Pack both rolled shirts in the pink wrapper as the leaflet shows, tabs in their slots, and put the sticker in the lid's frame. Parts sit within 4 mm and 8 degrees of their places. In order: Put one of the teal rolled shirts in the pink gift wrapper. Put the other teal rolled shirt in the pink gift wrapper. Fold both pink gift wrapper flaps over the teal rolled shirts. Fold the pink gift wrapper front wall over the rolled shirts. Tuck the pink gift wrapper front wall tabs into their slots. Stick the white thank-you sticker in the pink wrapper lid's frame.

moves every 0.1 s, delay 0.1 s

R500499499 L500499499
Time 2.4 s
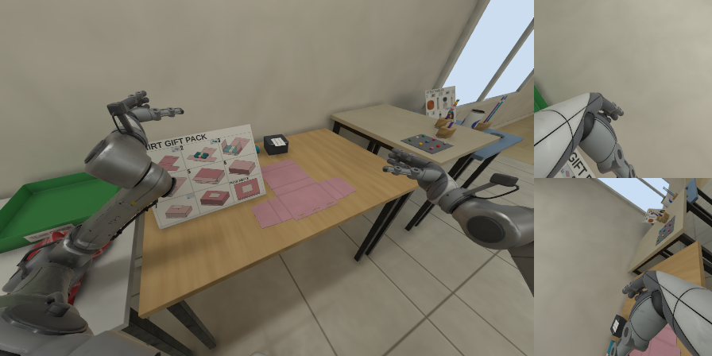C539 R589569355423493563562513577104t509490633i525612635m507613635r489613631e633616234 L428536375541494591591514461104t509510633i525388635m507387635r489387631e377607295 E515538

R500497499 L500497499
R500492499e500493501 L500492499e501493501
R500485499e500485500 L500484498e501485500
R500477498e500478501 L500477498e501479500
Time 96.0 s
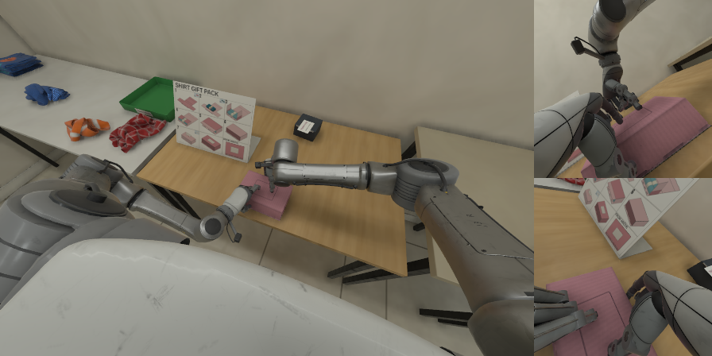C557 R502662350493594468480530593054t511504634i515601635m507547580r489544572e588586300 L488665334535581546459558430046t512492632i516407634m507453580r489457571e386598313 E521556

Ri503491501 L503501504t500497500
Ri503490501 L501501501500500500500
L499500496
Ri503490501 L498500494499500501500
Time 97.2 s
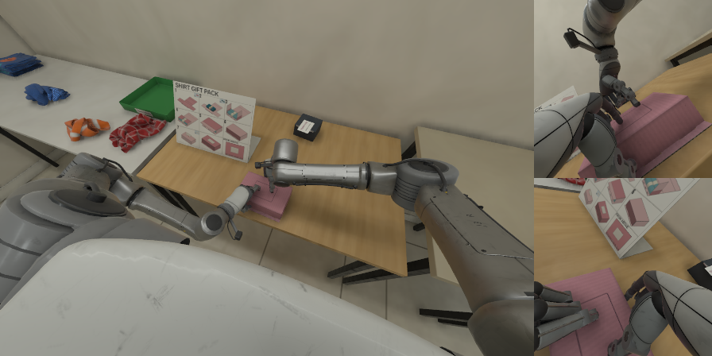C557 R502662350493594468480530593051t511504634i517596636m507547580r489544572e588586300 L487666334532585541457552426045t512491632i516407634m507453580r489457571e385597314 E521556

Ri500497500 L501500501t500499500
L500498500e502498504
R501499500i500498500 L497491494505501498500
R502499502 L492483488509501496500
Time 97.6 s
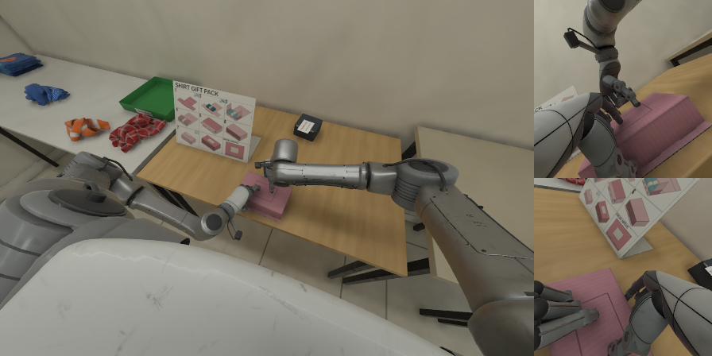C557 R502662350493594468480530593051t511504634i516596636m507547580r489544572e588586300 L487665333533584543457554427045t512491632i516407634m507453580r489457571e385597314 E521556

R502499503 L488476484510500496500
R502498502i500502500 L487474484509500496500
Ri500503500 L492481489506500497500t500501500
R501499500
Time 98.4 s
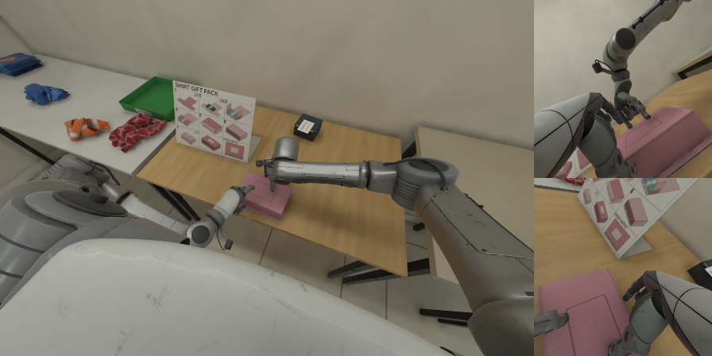C557 R503660351493594467480530593052t511504634i516597636m507547580r489544572e588585300 L482654328538576552461564434045t512491632i516408633m507453580r489457571e379593310 E521556

R510464498505502501500e518482501 L480474514503499499500t502492492i500508492
R518468492510504501500 L474482529506499498500t502490492i500509492
R525478487514505502500 L471487539507499497500t502490495i501510495
R528489483516506502500 L472490541507499497500t502491498i501510498
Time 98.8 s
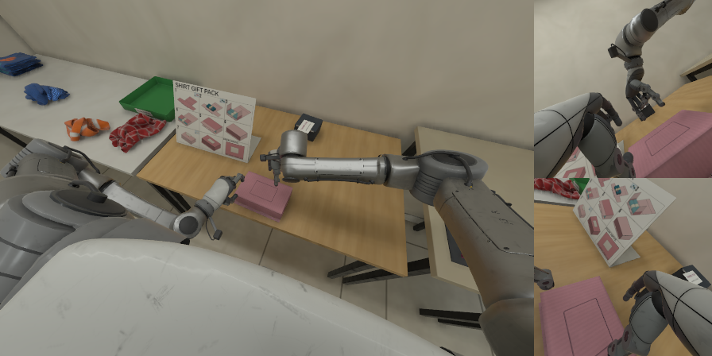C557 R509647350490598481484518597052t511504634i516597636m507547580r489544572e600581298 L472645339539572557463569438028t515480623i517419624m507453580r489457571e373579311 E521556

R529497480517507503500 L476492536506499498500i500503499
R529498480517507503500 L480494528505499498500i500503500e497481504
R529498480517507502500 L488496515t500497500i500502500
R530499480518507502500 L496498505t499502501i501507498m500500499
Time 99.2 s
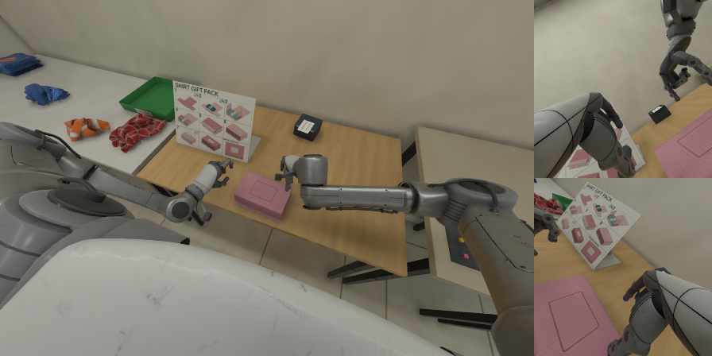C557 R521646344486599506493493600052t511504634i516597636m507547580r489544572e613591284 L463643352541567562466574443019t516474622i517425624m507453580r489457571e371571312 E521556

R529500480518507503500e525525460 Lt500499500i500501500m500500501
R529499480518507503500 Lt500498499m500500501
R528499481518507502500
R528500481518507502500
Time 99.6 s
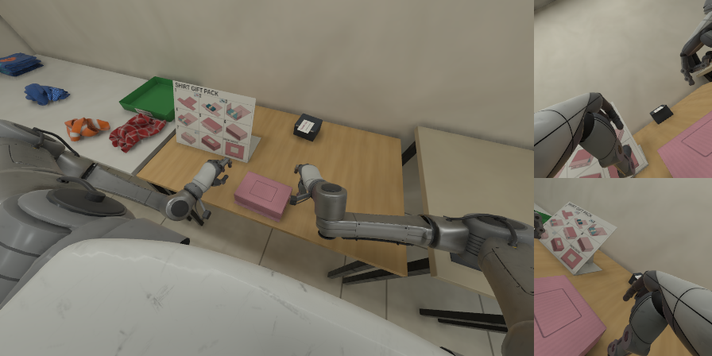C557 R532644338485593533504468595052t511504634i516597636m507547580r489544572e622600266 L463643352540567562466574442017t516473622i517426624m507453580r489457571e370571312 E521556

R529500480518507503500e516518454
R529500481518506503500e514513457
R526500482517506502500e511511461
R523501485514505502500
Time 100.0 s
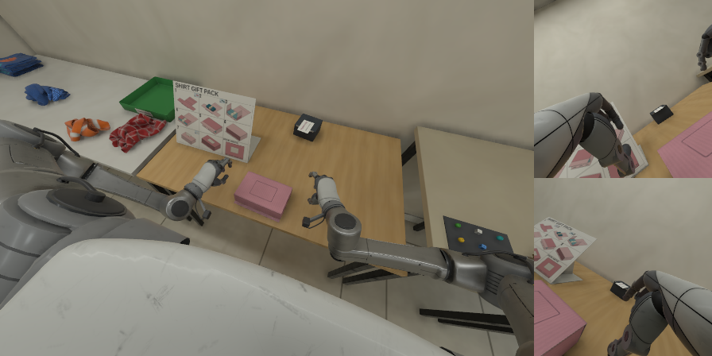C557 R542644332485583553513448584052t511504634i516597636m507547580r489544572e627605253 L463643352540567562466574442017t516472622i517426624m507453581r489457571e370571312 E521556

R513501490509503501500
R505501496
hold
hold
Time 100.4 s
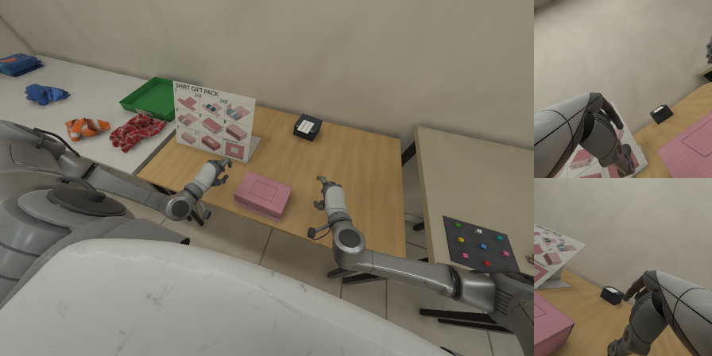C557 R547644330487577562516440578052t511504634i516597636m507547580r489544572e629608244 L463643352540567562466574442017t516472622i517426624m507453581r489457571e370571312 E521556

hold
hold
R500500498 L501498498
R500500498
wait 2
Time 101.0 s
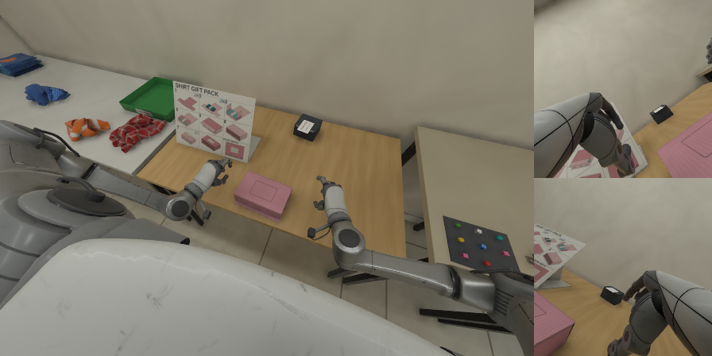C557 R547644330487577562516440578052t511504634i516597636m507547580r489544572e629608243 L463643352540567562466574442017t516472622i517426624m507453581r489457571e370571312 E521556

B502502500
B507510500
L500499499 B515521500
B523531500
B530540501
